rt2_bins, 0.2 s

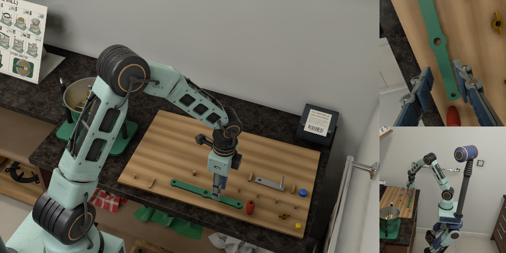R 409 -258 884, 0 0 -100, 100 -1 0, 35. Base. Camera -432 -477 2013, 66 25 -71, 38 -92 2

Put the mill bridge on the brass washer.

0 128 128 127 128 128 128 190 128 128 128
